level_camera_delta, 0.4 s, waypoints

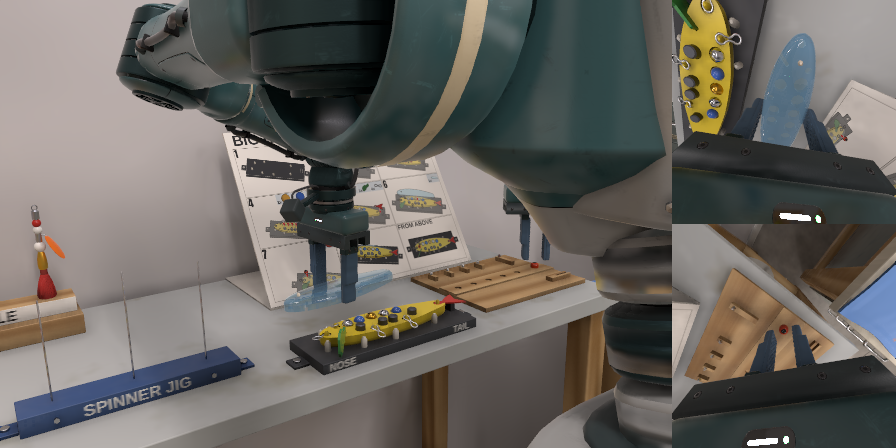R 342 302 1015, 0 100 0, 99 0 -14, 23. L -12 294 835, -1 100 0, -63 0 77, 56. Base. Camera 341, -1 23 97, 100 3 0

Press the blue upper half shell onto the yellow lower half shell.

R500500500 L544476435499511500492 B500500500
